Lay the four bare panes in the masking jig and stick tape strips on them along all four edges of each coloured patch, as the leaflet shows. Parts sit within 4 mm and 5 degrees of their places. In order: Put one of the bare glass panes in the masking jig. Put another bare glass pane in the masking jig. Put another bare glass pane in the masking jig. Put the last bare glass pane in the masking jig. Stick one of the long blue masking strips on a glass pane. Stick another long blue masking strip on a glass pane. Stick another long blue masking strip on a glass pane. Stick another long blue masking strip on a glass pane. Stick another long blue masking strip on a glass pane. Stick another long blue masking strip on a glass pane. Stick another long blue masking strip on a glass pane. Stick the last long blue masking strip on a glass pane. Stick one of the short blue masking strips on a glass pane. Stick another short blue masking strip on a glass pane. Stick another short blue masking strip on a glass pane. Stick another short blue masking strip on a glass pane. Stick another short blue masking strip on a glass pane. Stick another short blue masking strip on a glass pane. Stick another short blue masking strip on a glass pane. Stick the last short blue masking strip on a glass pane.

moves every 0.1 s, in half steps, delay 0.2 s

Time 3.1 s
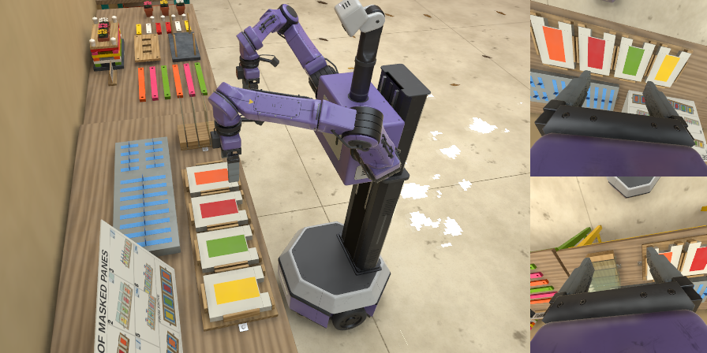C543 R492713586500600500525500403094e524671662 L481700474500600500525500403094e564654463

hold
R500496500 L500496500
R500486500e500488500 L500486500e500488500
R500472500e500472500 L500472500e500472500
R500458500e500456500 L500458500e500456500
R500446500e502448499 L502446499e501448502
R500438500e503444497 L502438499e500446503
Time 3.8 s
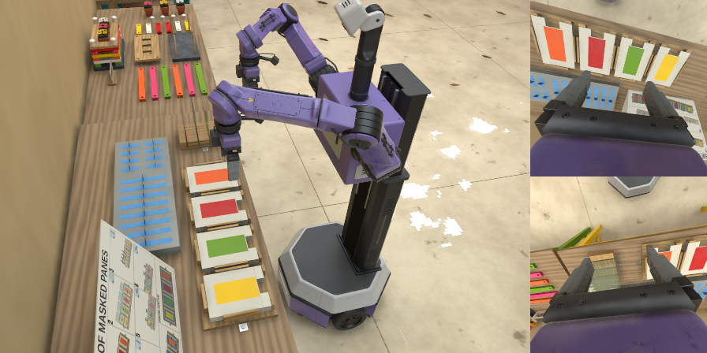C543 R492711586500600500525500403094e524669662 L481698474500600500525500403094e564652463

R500440500e502446499 L500440500e500448503
R500446500e502448499 L500446500e498450501
R502450499e500450500 L501450502e500450500
R500450500e500450500 L500450500e500450500
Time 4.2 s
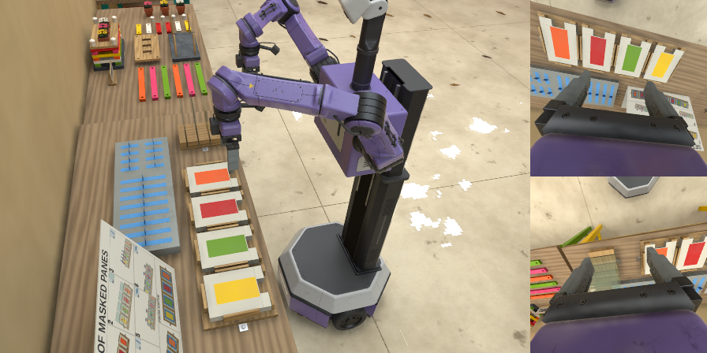C543 R492701586500600500525500403094e524660662 L481687474500600500525500403094e564643463

R502450499e500450500 L500448500e500448500
R501450502e500450500 L500450500e500448500
R501450502e500450500 L500450500e500448500
R500448500e500448500 L500450500e500448500
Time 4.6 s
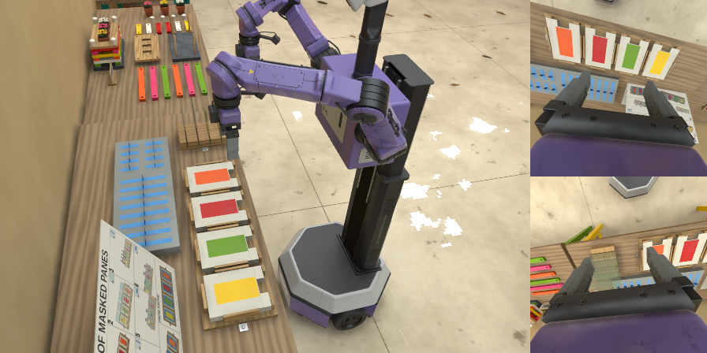C543 R492691586500600500525500403094e524649662 L481677474500600500525500403094e564632463

R500448500e500448500 L500448500e500448500
R500448500e500448500 L500448500e500448500
R500450500e500448500 L500448500e500448500
R500454500e498450501 L501454502e500450497
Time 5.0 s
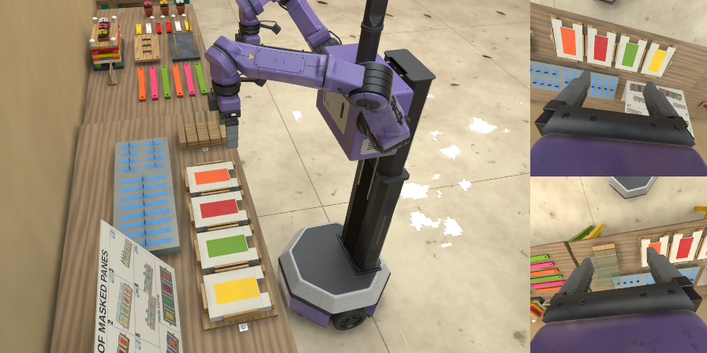C543 R492683586500600500525500403094e524642662 L481669474500600500525500403094e564625463

R500464500e497456503 L501464502e501454494
R500478500e497472503 L500478500e501468494
hold
hold
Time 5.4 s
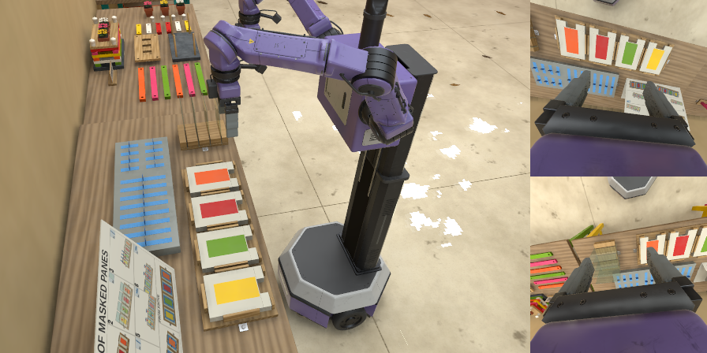C543 R492674586500600500525500403094e524633662 L481661474500600500525500403094e564616463

L500500500
hold
hold
B500500501
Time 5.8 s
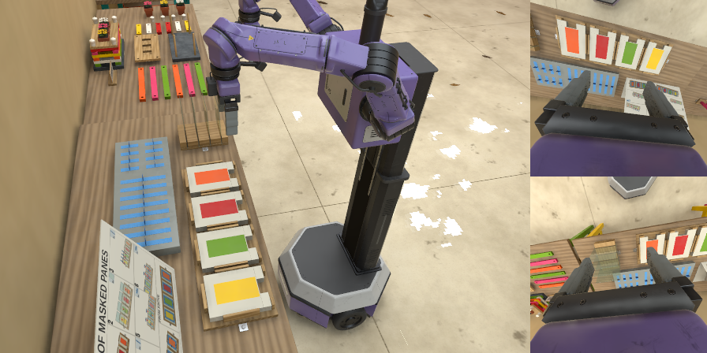C543 R492673586500600500525500403094e524632662 L481660474500600500525500403094e564614463

B496500507
B491500517
B484500530
L509496498 B478499542
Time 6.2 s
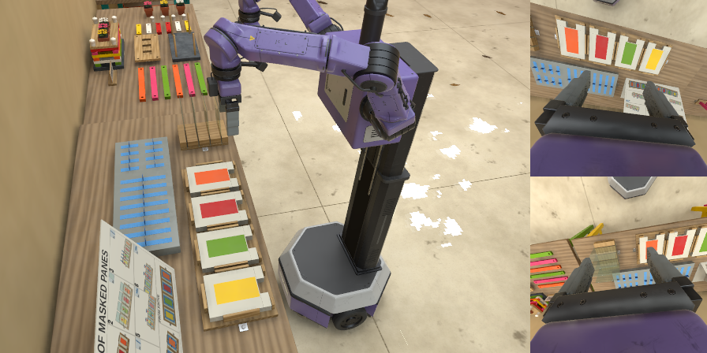C543 R493674584500600500527500404094e524631661 L484660472500600500527500404094e567614463

R507496496 B472499554
L507498496 B468498563
B464498570
L502500499 B460497576
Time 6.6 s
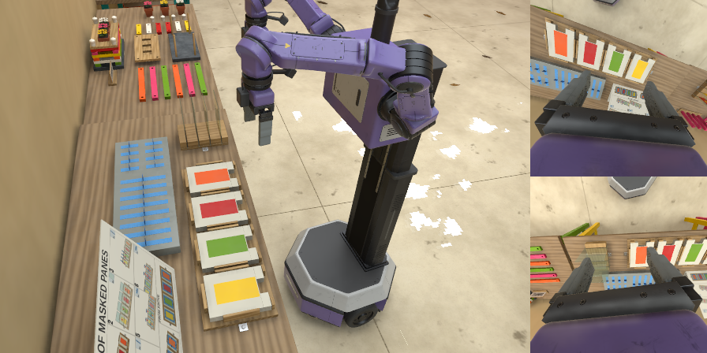C543 R499673575500600500538500407094e521631656 L504660462500600500538500407094e584614462

L503498500 B457497580
B456497584
R504498502 B456496584
B457496583
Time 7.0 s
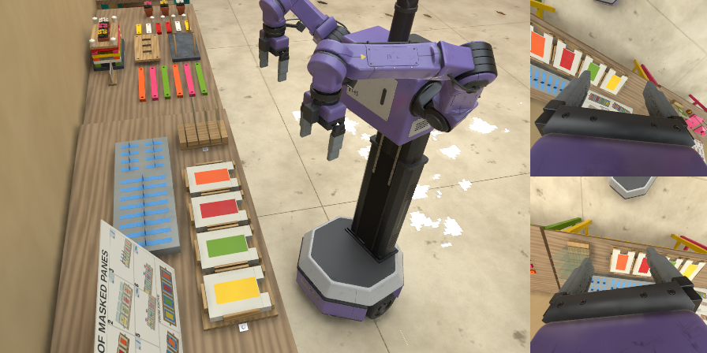C543 R516673557500600500559500420094e517631640 L548660449500600500559500419094e629614470

L498500501 B458497579
B461497572
B464497567
B469498560
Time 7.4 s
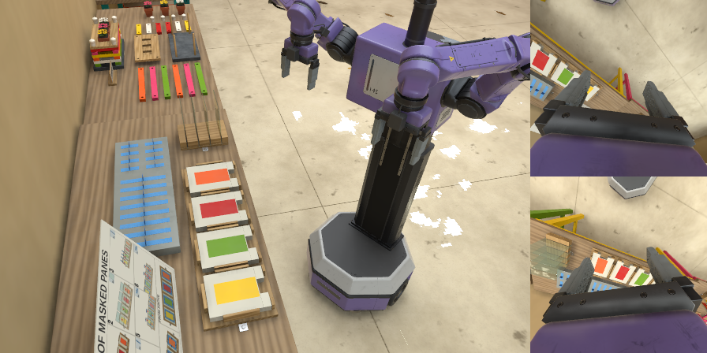C543 R535673545500600500576500435094e517631626 L591660447500600500576500435094e665614486

L497500500 B474498548
B479499538
R494502499 L493502498 B485499527
B492499515
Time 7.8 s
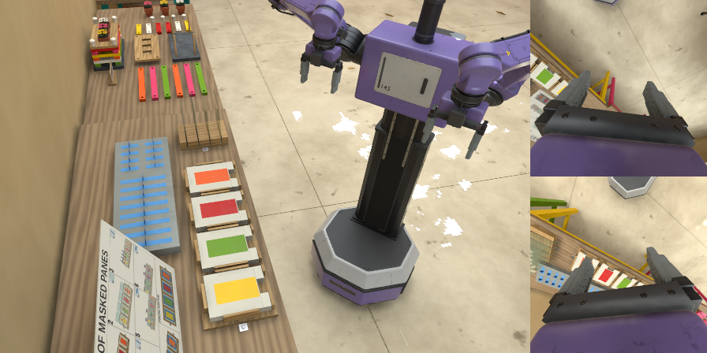C543 R548673541500600500584500446094e518631619 L616660451500600500584500446094e682614498

R494502502 L493500501 B500499508
B508499513
B516500526
R499502493 L499502493 B524500542
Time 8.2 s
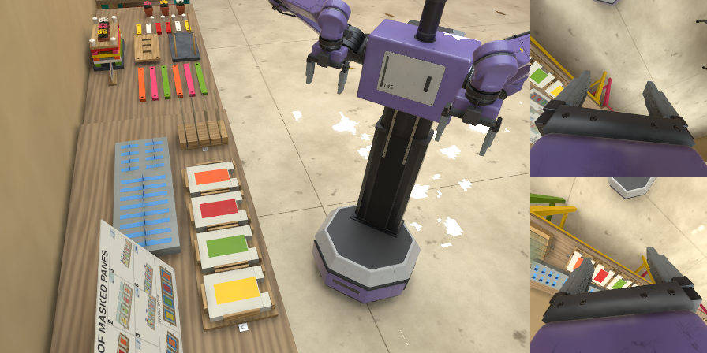C543 R551673539500600499586500450094e518631615 L622660453500600500586500450094e688614503

B532501555
R505500491 L506504492 B539502566
B544503575
B548503580
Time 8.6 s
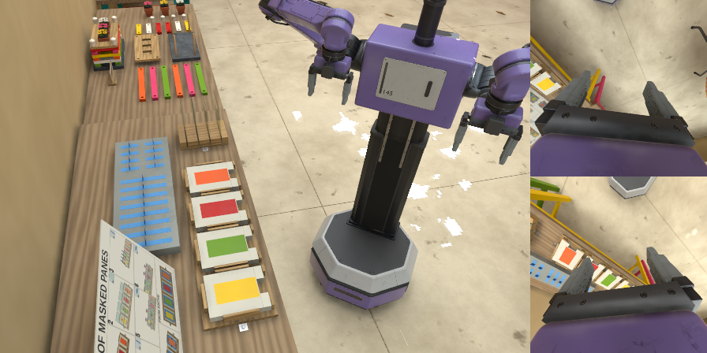C543 R553673517500600500592500462094e511631588 L636660441500600500592500461094e695614499

L502500499 B550504584
B551504586
B551504585
B549504580
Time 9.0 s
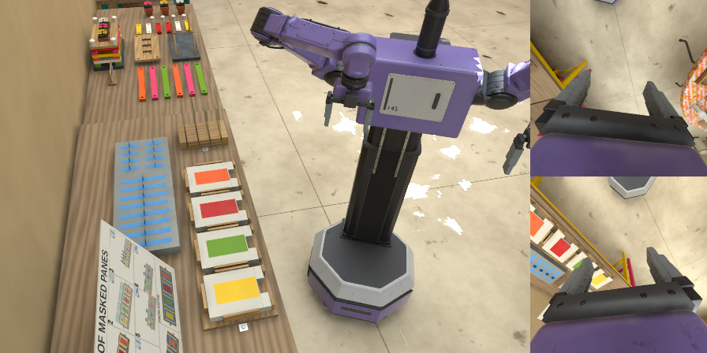C543 R564673481500600500599500483094e508631541 L662660425500600500599500483094e706614496

B545504575
B540503565
B534503553
B526502541
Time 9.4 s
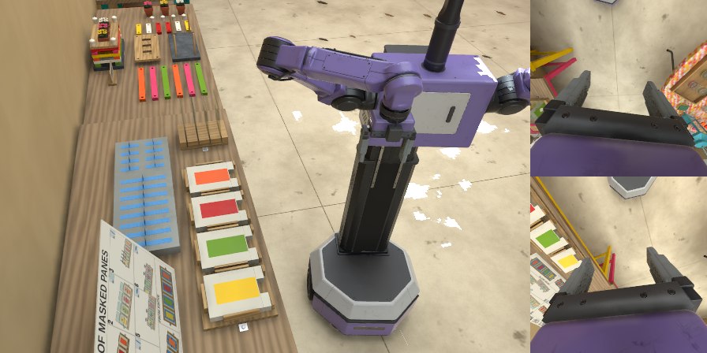C543 R583674450500600500600500504094e514631498 L690660416500600500600500504094e718614495

R497498505 B518502528
L497496505 B509501513
R495498507 L493496504 B503501500
B501501488
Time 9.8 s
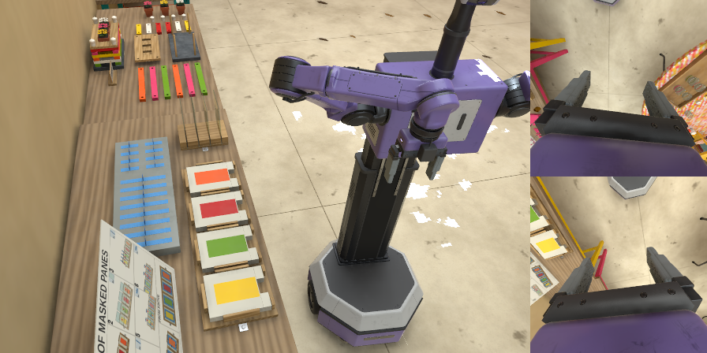C543 R592673438500600500599500513094e520631479 L702660414500600500599500513094e723614495

B503501476
R497500500 B505501465
B506501455
R497502497 L498502494 B507501445
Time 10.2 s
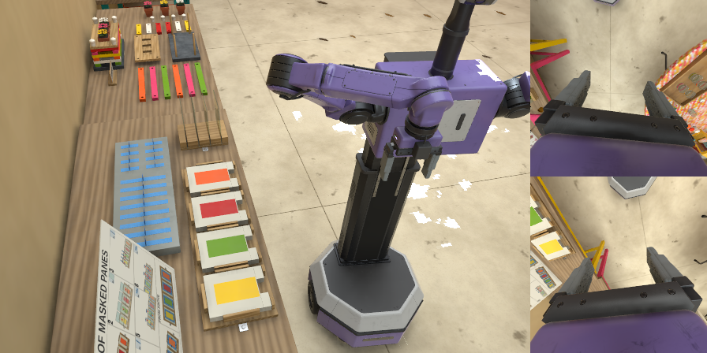C543 R588673440500600500600500509094e518631482 L696659411500600500600500509094e721614491

B509501436
R495500504 B510501429
B511500423
R497500500 B512500417
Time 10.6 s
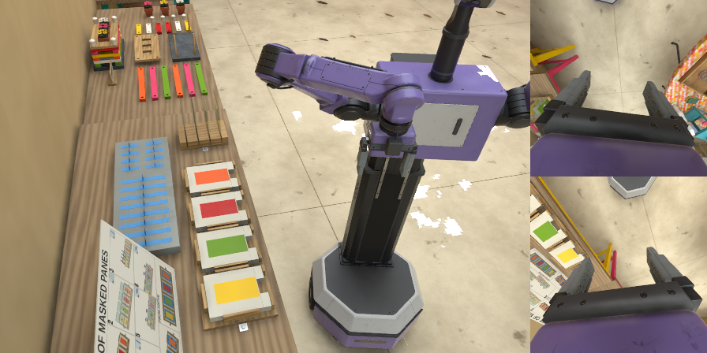C543 R573673444500600500600500494094e511631496 L675660398500600500600500493094e713614476

L499500498 B513500413
B513500411
B513500411
B512500412
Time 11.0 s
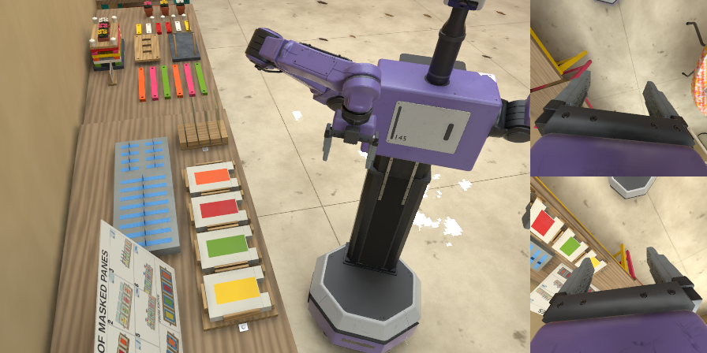C543 R551673456500600500595500469094e504632525 L638660386500600500595500468094e693614449

B512500414
B511500418
B511500425
B510500433
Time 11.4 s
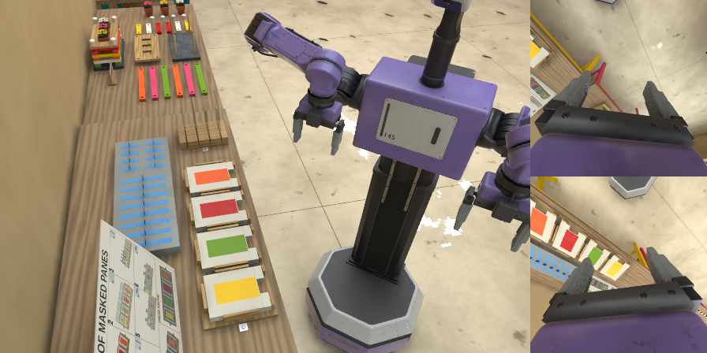C543 R534673472500600500585500448094e504632549 L603660383500600500585500447094e671614432

L503500500 B509501441
B507501450
B506501461
R504498499 B505501473
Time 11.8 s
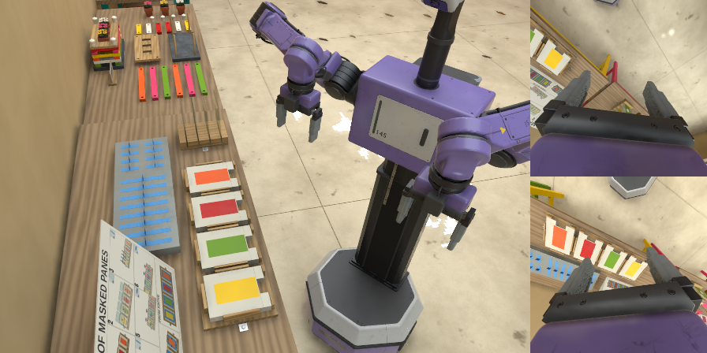C543 R525673485500600500575500434094e508632567 L578660386500600500575500434094e653614424

L504500499 B503501485
R503500495 L506500498
L506500498
hold
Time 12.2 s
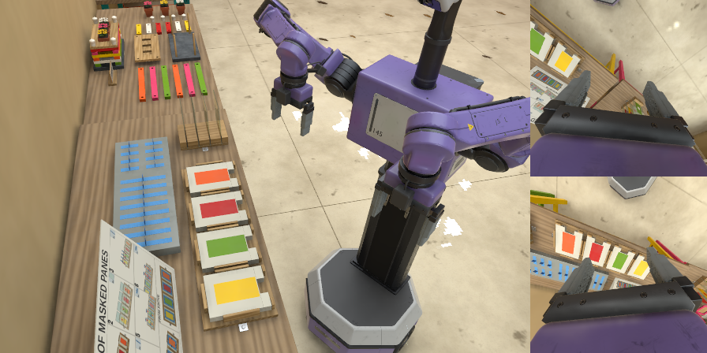C543 R522673490500600500572500430094e510631572 L570660388500600500571500430094e647614422

hold
R498500501
hold
hold
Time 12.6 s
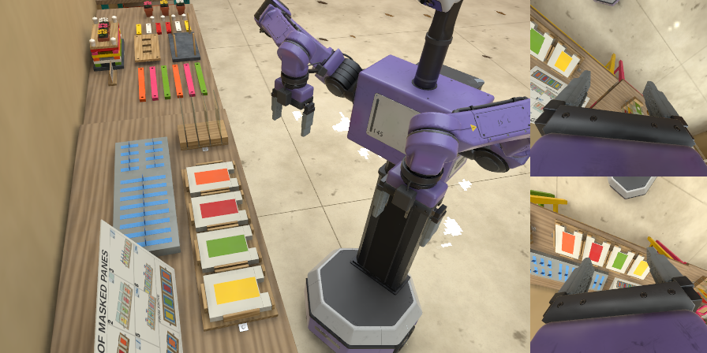C543 R523673489500600500572500430094e510631571 L571660388500600500572500430094e648614421

hold
hold
R500500500 B500500500
R492498499497496500500
R477496501494488499500
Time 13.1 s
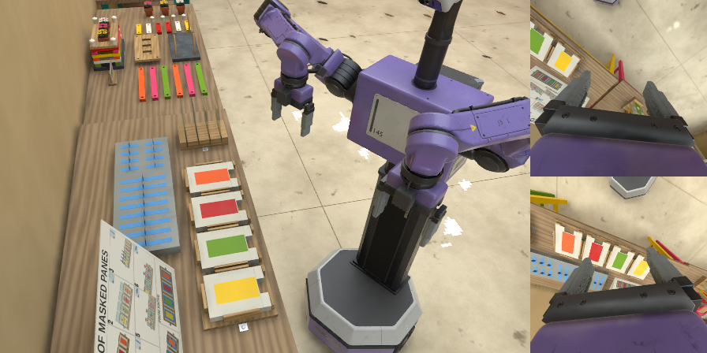C543 R523673489500600500572500430094e510631571 L571660388500600500572500430094e648614421

R458494503490480498500
R438492507487472497500
R418494513483464498500
R397498523480460501500e481570539
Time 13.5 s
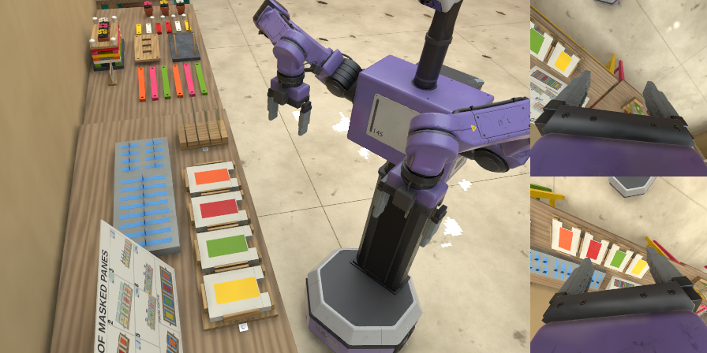C543 R518673489501600496577497436094e508635574 L571660388500600500572500430094e648614421

R378506538480456504500e484584552
R359516559481456508500e490592557
R347530585483454511500e502594566
R341546612487456516500e514596571
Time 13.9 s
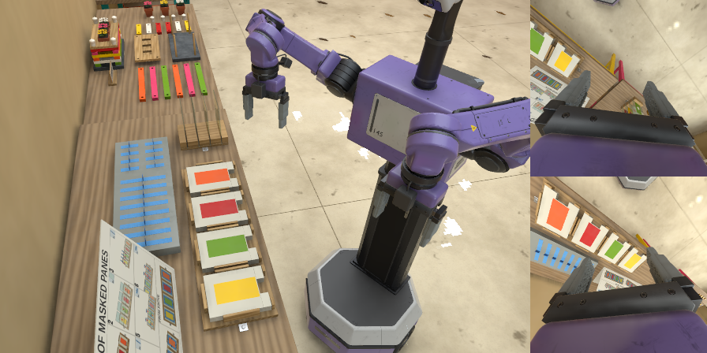C543 R500672494503599485590491458094e505649582 L571660388500600500572500430094e648614421

R344562644493458516500
R354576675498462517500
R372586701506464516500
R397594722511468514500e562576576
